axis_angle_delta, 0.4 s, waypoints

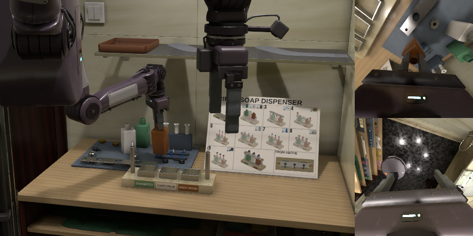R 391 -470 493, 0 0 -100, 0 -100 0, 110. L 395 561 166, 8 11 -99, -32 94 8, 23. Base. Camera 195 -1261 721, 14 95 -28, 99 -15 1

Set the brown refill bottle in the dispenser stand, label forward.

right position: 0.0 0.0 0.0; rotation: 0.10 -0.99 -0.07 0.1
left position: 2.2 -4.6 -0.1; rotation: -0.02 -0.24 0.97 25.4; gripper: 1.9
base: 0.0 0.0 0.0
